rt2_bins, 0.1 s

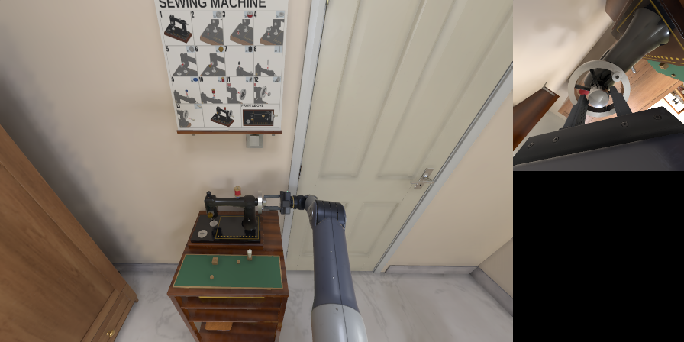R 685 105 214, 1 100 0, -52 1 -86, 44. Base. Head 0 32. Camera 32 153 810, 85 0 -53, 0 -100 0

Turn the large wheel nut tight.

0 127 127 128 128 83 128 154 128 128 128 128 128
